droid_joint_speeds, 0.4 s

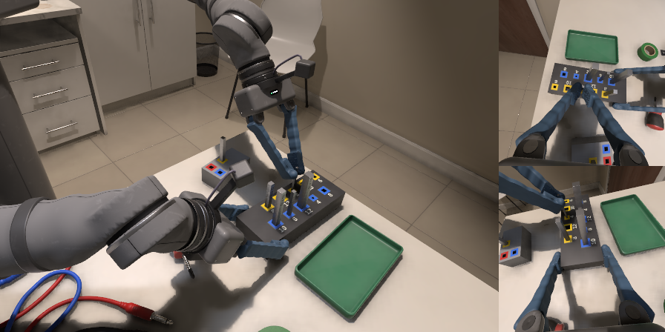R joints 35 22 -30 79 86 -72 158, 669 -88 25, 39 66 -64, 86 -51 0, 80. L joints 67 24 -77 84 -149 67 15, 695 21 78, 53 -31 -79, -50 -86 0, 2. Camera 735 -448 465, -19 75 -64, 95 30 7

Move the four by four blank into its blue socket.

[0.00, 0.00, 0.00, 0.00, 0.00, 0.00, 0.00, 0.43, 0.04, 0.01, 0.01, 0.03, 0.02, 0.05, -0.01, 1.00]
